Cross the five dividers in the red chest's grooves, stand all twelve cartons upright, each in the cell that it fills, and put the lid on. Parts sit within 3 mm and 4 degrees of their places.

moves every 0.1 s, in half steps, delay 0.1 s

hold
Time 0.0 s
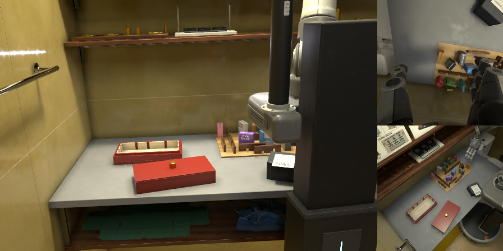C518 R636583609500600500401500486152t500408676i530590678m500590678r470590678e606446543

B496500500
B487500500
B481500500
B484500500
hold
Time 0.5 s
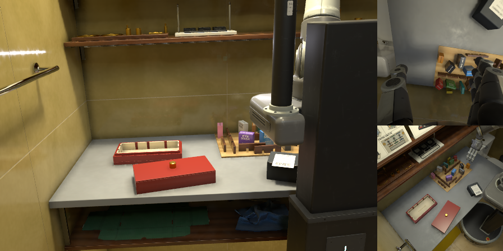C518 R637583603500600500401500486152t500408676i530590678m500590678r470590678e607446539

hold
hold
hold
hold
hold
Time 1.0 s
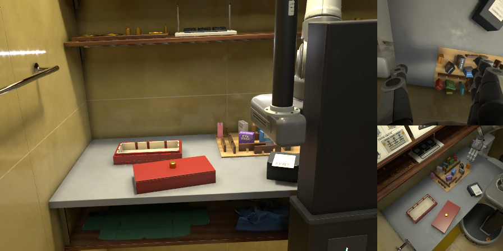C518 R637583603500600500401500486152t500408676i530590678m500590678r470590678e607446537

hold
hold
hold
R500498500e498506494
Re497510490
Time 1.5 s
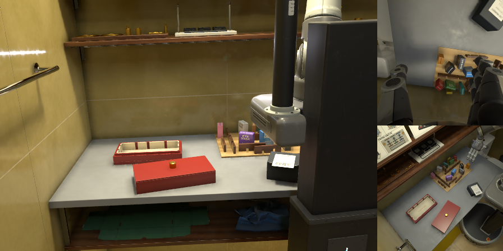C518 R637583603500600500401500486152t500408676i530590678m500590678r470590678e607446537

Re494514487
Re496516485
Re495520484
Re493522482
R500498500e493524482
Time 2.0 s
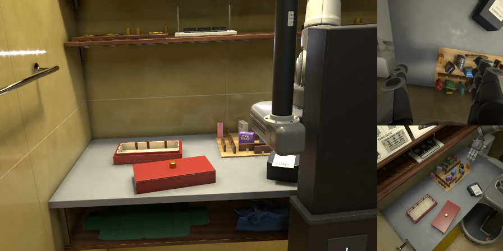C518 R637583603500600500401500486152t500408676i530590678m500590678r470590678e606450534

Re494526479
Re494530479
Re494532479
Re492532481
Re492532481
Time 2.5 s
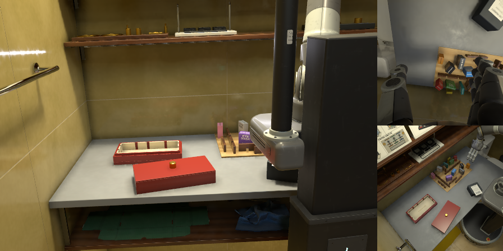C518 R637583603500600500401500486152t500408676i530590678m500590678r470590678e604458528

Re495534481
Re495534481
Re495534484
Re495534484
Re495536484
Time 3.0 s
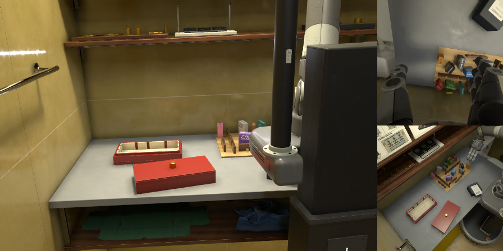C518 R637582603500600500401500486152t500408676i530590678m500590678r470590678e602467523

Re496538485
Re496538485
Re496538485
R500502500e497532490
Re498524494
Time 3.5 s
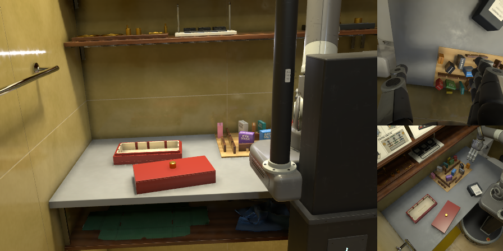C518 R637582603500600500401500486152t500408676i530590678m500590678r470590678e601477518

Re498520494
hold
Re497512497
R500502500
hold
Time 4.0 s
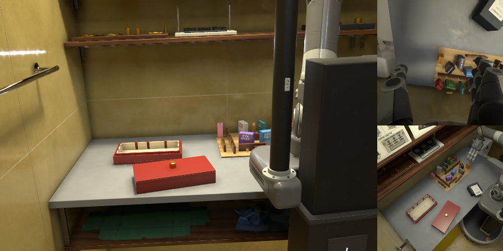C518 R637583603500600500401500486152t500408676i530590678m500590678r470590678e600482517

hold
hold
R494502492500502500500t500502500i500498500m500498500r500498500
R486506486500506500500t500511500i500489500m500489500r500489500
R477508475500510500500t500512500i500488500m500488500r500488500
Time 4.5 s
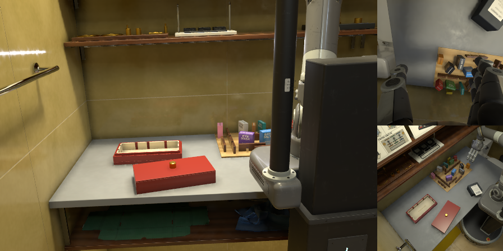C518 R636583602500600500401500488152t500409676i530589678m500589678r470589678e600482516

R468510467500514500500t500510499i500489499m500489499r500489499
R460512458500518500500t500508499i500490499m500490499r500490499
R457516450498520501500t500507500i500489500m500489500r500489500
R457518447498522501500t500506500i500488500m500488500r500488500
R457518447500522503500t500507500i500488500m500488500r500488500
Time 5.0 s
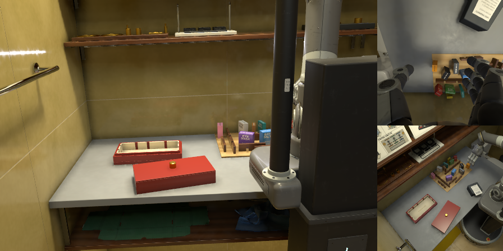C518 R626587591500600500400500504122t500424676i530570678m500570678r470570678e596480506

R457518450501524502500t500507500i500488500m500488500r500488500
R459518453498524501500t500508499i500488500m500488500r500488500
R463518455498524501500t500509499i500488500m500488500r500488500
R467520460498524501500t500510499i500488500m500488500r500488500
R469518466498522501500t500510500i500488500m500488500r500488500
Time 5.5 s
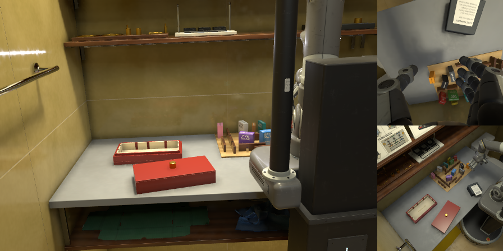C518 R615592579499600501404499527094t500435676i530552678m500552678r470552678e592479493

R470518473498522501500t500511500i500488500m500488500r500488500
R474520480501524502500t500511500i500488500m500488500r500488500
R476518483501524502500t500511500i500495500m500495500r500495500
R478518489500524500500t500512500i500495500m500495500r500495500
R480518498498524501500t500512500i500496500m500496500r500496500
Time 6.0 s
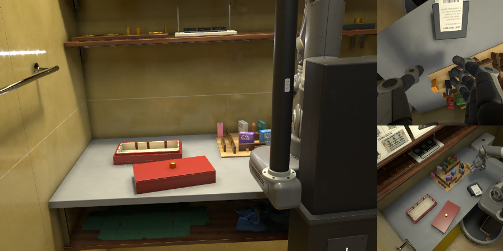C518 R607597572499600501412498547065t500449676i530537678m500537678r470537678e590480487

R481520508500524503500t500512500
R483520514501524502500t500501500i500499500m500499500r500499500
R482518520500524500500t500506499i500495499m500495499r500495499
R482518528500522500500t500503500i500499500m500499500r500499500
R483518537501522502500t500505500
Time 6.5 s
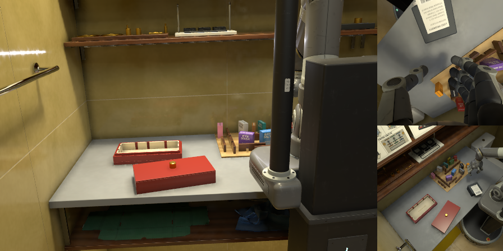C518 R602602576499600501425498567050t500459676i530532678m500532678r470532678e591479492

R484518541501524502500t500504500
R484518550503524500500t500507498i500497499m500497499r500497499
R481518556503524500500t500502500i500501500m500501500r500501500
R482518561501522502500
R481518562501522502500
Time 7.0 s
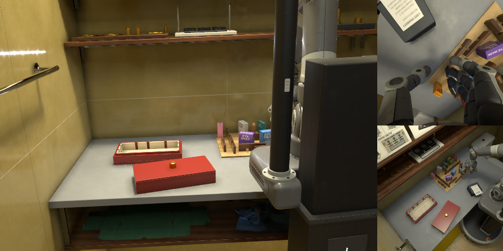C518 R598607587498600502441497580042t500466675i530531677m500531677r470531677e593480506

R481518565503522500500
R479518566503520500500
R479518566501520502500
R481520565501520502500
R481520565502518499500
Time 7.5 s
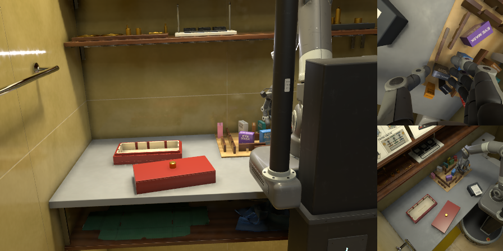C518 R592612607498600503460497592045t500465676i530533678m500533678r470533678e594484524

R479520563502516499500
R480520558503516500500
R484520550503514500500e500524541
R486518540503510500500
R490516532501508502500
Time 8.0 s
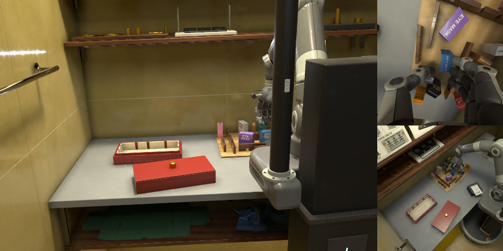C518 R587618623499600503474497597045t500465676i530533678m500533678r470533678e594491539

R492514522501506502500
R494510512
R498506504
hold
hold
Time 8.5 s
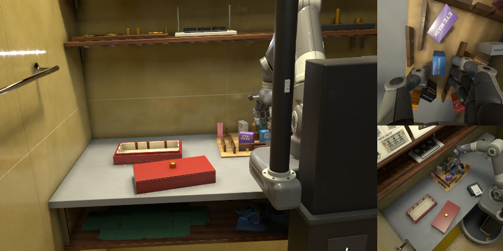C518 R586621627499600504478496597045t500465676i530533678m500533678r470533678e593494545

hold
R502510496
R503520495
R503528497
R500532500502500499500t500503500i500496500m500496500r500496500
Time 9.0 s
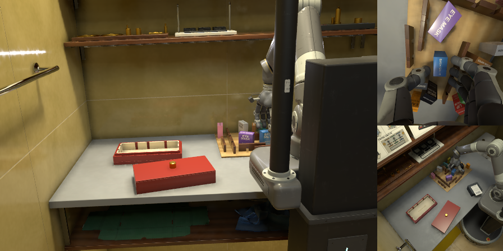C518 R586624627499600504478496597045t500465676i530533678m500533678r470533678e593494545

R500528500t500504500i500495500m500495500r500495500
R500518500t500504500
Rt500504500i500495500m500495500r500495500
Rt500504500i500495500m500495500r500495500
R499500498t500504500
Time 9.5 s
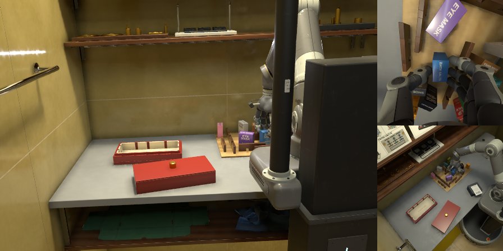C518 R586629627499600505478495597036t500469675i530528678m500528678r470528678e593496548

Rt500499500i500499500m500501500r500495500
Rt500502500m500499500r500499500
Rt500505499i500498499m500498499r500499499
R502500499
R502492496504500499500i500497499m500497499r500498499
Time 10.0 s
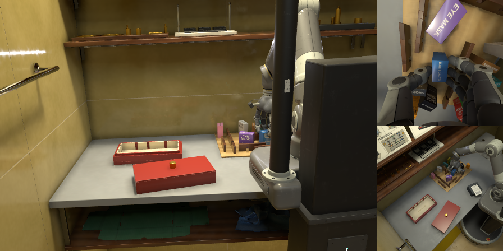C518 R586629626499600505478495597033t500470676i530526678m500526678r470525678e593496548

R501484492510500500500
R500480487520500502500
R499478483525500503500
R496458480521500501500
R491436479516500500500
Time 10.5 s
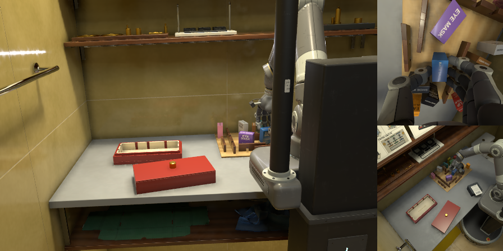C518 R586624623499598520478481596033t500470676i530526678m500526678r470525678e593491539

R484414477
R479406471503500500500
R462426454
R445458436
R435490427
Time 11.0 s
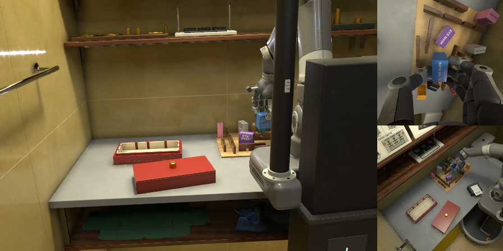C518 R579604614498597526478474594033t500470676i530526678m500526678r470525678e591483517

R431514422
R434532422
R437542425
R437554433492500499500
R440562443482500500500
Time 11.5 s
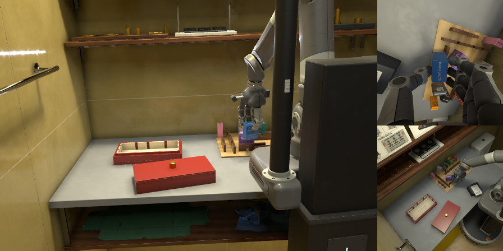C518 R560610593499597525478475594033t500470676i530526678m500526678r470525678e588481505

R450564461476500499500
R463560473474500500500
R476548483481500502500
R487532493488498502500
R495514497
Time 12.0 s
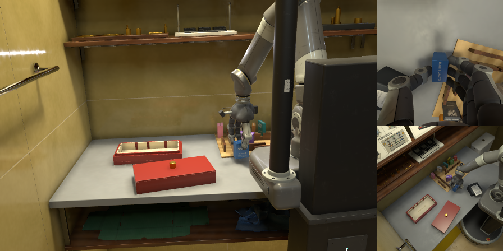C518 R550626585499600506478494597033t500470676i530526678m500526678r470525678e584484521

hold
R502500499
hold
R501500502
R501508502
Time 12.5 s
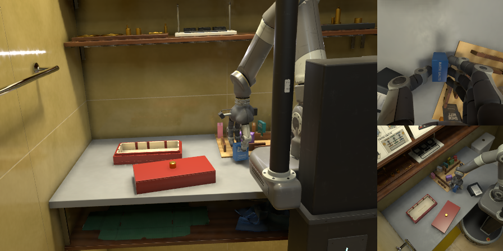C518 R549627584499600505477495597033t500470676i530526678m500526678r470525678e583485524

R501516502497500500500
R501518502
R501514502
hold
hold
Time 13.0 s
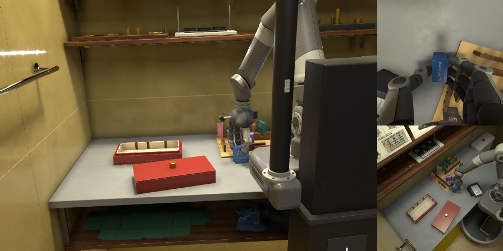C518 R550631585499600504477496597033t500470676i530525678m500526678r470525678e583486527

Rt500504499i500498500m500498500r500498500
Rt500501500i500499500m500499500r500499500
Rt500499500i500501500m500501500r500501500
Rt500498500i500502500m500502500r500502500
Rt500496500i500504500m500504500r500504500
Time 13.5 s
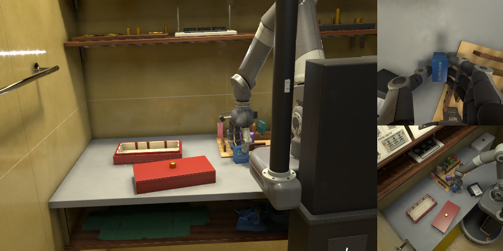C518 R550631585499600504477496597034t500469676i530526678m500527678r470526678e583486527

Rt500496500i500504500m500504500r500504500
Rt500498500i500504500r500504500
R500496500t500499500m500502500r500503500
R500480500
R503462503t500505500i500495500m500495500r500495500
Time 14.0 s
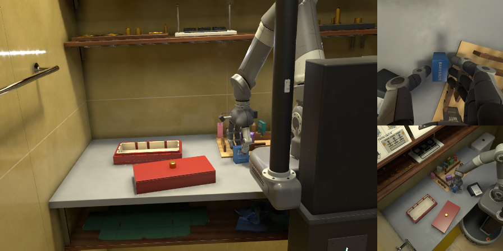C518 R550630585499600504477496597042t500466676i530531678m500531678r470531678e583486527

R511446517503502500500t500508500i500493500m500493500r500493500
R524442532506504501500t500507498i500497499m500497499r500497499
R541460557508506504500t500503500i500497500m500497500r500497500
R554482575511508504500t500505500i500495500m500495500r500495500
R560498583511508501500i500496501m500496501r500496501
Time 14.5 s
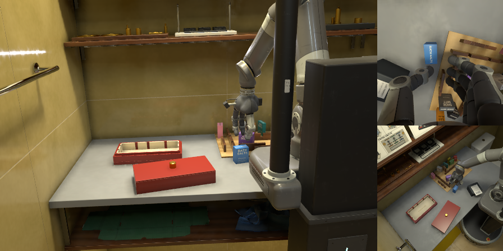C518 R556618594498600509481490598030t500473675i530526678m500526678r470526678e586483519

R559504581513508500500t500504500i500495500m500495500r500495500
R559506581514508501500t500507498i500496499m500496499r500496499
R559508581514508501500t500515494i500492497m500492497r500492497
R560508583514510501500t500502500i500498500m500498500r500498500
R559508581514510501500t500497502i500501501m500501501r500501501
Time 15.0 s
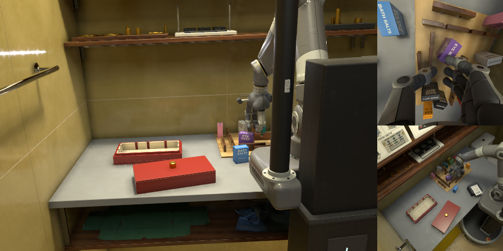C518 R573620616498598520489480597011t500484673i530518677m500518677r470518677e589486529

R557508580514508501500
R559508578514508501500
R551508569513508500500
R541506557511506501500m500501500
R529504541508504501500t500499500
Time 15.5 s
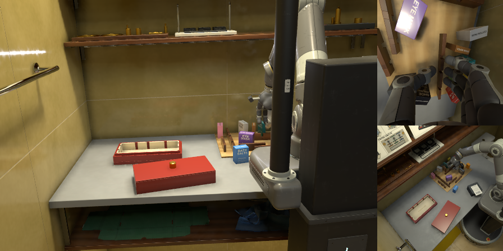C518 R588622637499595531497469595018t500478676i530520678m500520678r470520678e594491540

R519502526507502499500
R509500514
hold
hold
hold
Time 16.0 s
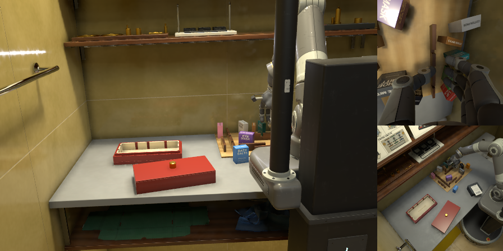C518 R592622642499594535498465594020t500478676i530520678m500520678r470520678e596493543

R497520497
R497540497
R499558498
R499562498t500504500i500496500m500496500r500496500
R499552498t500505500i500495500m500495500r500495500
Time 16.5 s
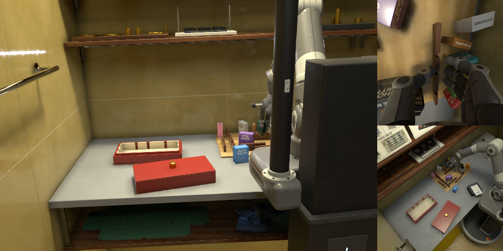C518 R591632642499594535498465594020t500478676i530520678m500520678r470520678e596496547

R500534500t500505500i500495500m500495500r500495500
R500516500t500505500i500495500m500495500r500495500
R500504500t500505500i500495500m500495500r500495500
Rt500499500i500495500m500495500r500499500
Rt500503499i500499499m500499499r500498499
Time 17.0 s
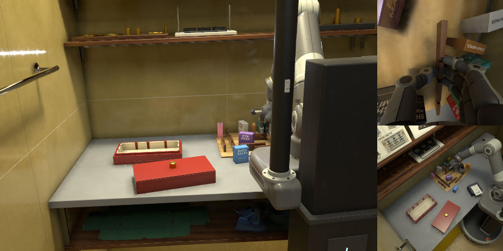C518 R591638642499594535498465594009t500483676i530514679m500514679r470514679e595499552

Rt500507497i500498498m500498498r500497498
Rt500511495i500497498m500497498r500495498
R500496500t500513495i500495498m500495498r500495498
R500482500t500519491i500491496m500491496r500491496
R500462500t500523489i500488495m500488495r500488495
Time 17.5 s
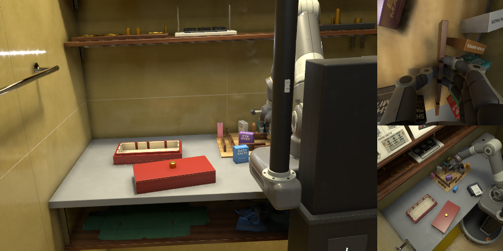C518 R591637642499594535498465594007t500484675i530513678m500514678r470513678e595499552

R500438500i500487495
R499422498t500523489
R483416495
R461424490497500500500
R431454482
